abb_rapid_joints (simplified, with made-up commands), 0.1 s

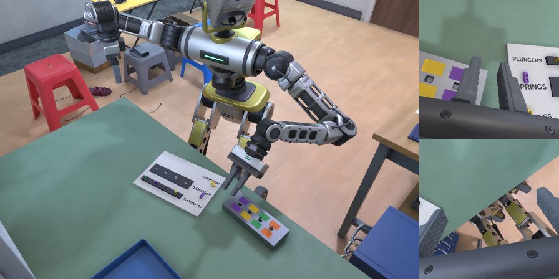R joints 124 66 -89 118 -62 111 -80, 325 -271 257, 0 0 -100, -68 -74 0, 110. L joints 18 61 -17 128 -133 65 34, 477 256 90, 73 -22 -65, -23 -97 8, 22. Torso joints 303. Base. Camera 1056 518 879, -64 -36 -68, -49 87 -1
T_ROB_R: MoveAbsJ [124.0,65.6,-89.4,117.7,-61.8,110.7,-80.1], v10, fine, tool0;
T_ROB_R: g_MoveTo 110.0;
T_ROB_L: MoveAbsJ [17.8,60.6,-17.2,128.3,-133.2,64.6,34.1], v10, fine, tool0;
T_ROB_L: g_MoveTo 22.2;
Set_torso [303.2];
Set_base [0.0,0.0,0.0];

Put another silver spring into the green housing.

T_ROB_L: MoveAbsJ [33.5,50.8,-27.3,126.3,-131.9,83.7,37.8], v800, fine, tool0;
Set_base [0.1,-0.1,0.0];
